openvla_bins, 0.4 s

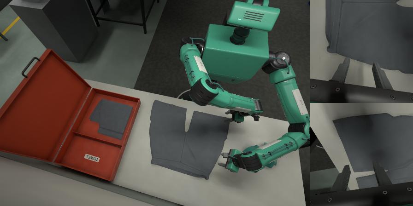R 477 93 1046, -30 34 89, -26 87 -42, 50. L 397 336 936, -27 29 92, 45 -81 38, 50. Base. Camera 1944, -4 -45 -89

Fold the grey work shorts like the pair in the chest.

153 143 153 132 113 135 116 119 149 149 142 117 151 116 128 128 128
